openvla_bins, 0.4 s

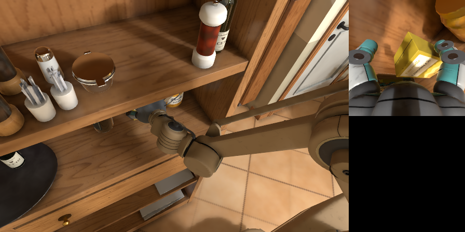R -108 -67 773, -46 -57 68, 5 75 66, 117, tips 0 -71 120, 59 34 121, -59 34 121. Camera 714, 7 -57 -82

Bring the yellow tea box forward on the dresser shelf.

120 118 141 128 128 128 239 128 128 128 128 128 128 128 128 128
